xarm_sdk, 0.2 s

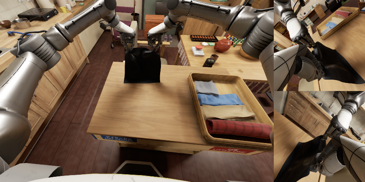R 755 -50 211, 6 0 -100, 7 100 0, 0, tips 17 39 134, 19 51 134, 7 49 68, -11 47 60. L 755 98 210, 6 0 -100, -7 100 0, 0, tips 18 -45 135, 18 -61 135, 7 -49 68, -11 -47 61. Base. Camera 134 6 572, 63 4 -78, 7 -100 0
right.set_servo_cartesian([755.2, -50.4, 210.8, 179.9, 3.3, 176.0])
right.set_gripper_position(0)
right.move_thumb(16.6, 38.6, 134.0)
right.move_index(18.8, 51.2, 134.4)
right.move_middle(7.1, 48.7, 67.5)
right.move_ring(-10.8, 46.8, 60.3)
left.set_servo_cartesian([755.4, 98.2, 210.3, -179.9, 3.6, -175.9])
left.set_gripper_position(0)
left.move_thumb(17.6, -45.4, 134.6)
left.move_index(17.9, -60.6, 135.1)
left.move_middle(6.9, -48.6, 67.5)
left.move_ring(-10.9, -46.7, 60.5)
base.move(0.0, 0.0, 0.0)

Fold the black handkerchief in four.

right.set_servo_cartesian([756.9, -50.0, 238.1, 180.0, 3.9, 176.1])
right.move_thumb(21.6, 76.6, 115.4)
right.move_index(26.8, 16.4, 111.7)
right.move_middle(7.1, 48.2, 67.9)
right.move_ring(-10.8, 46.1, 60.6)
left.set_servo_cartesian([757.1, 98.4, 237.6, -179.9, 4.0, -175.8])
left.move_thumb(22.6, -83.5, 113.8)
left.move_index(24.6, -26.0, 115.2)
left.move_middle(6.9, -48.6, 67.8)
left.move_ring(-10.9, -46.8, 60.6)
base.move(0.0, 0.1, 0.0)
